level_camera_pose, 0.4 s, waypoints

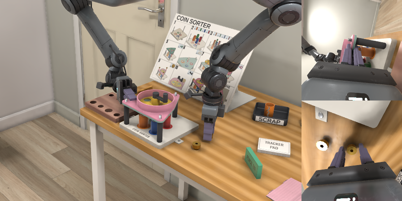R 218 762 1286, 0 100 0, 29 0 96, 43. L -54 684 1381, 37 0 -93, 0 100 0, 9. Base. Camera 770, 1 44 90, 100 -2 0
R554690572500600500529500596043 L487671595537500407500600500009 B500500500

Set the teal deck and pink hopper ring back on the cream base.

R554691572500600500529500596003 L487671595537500407500600500026
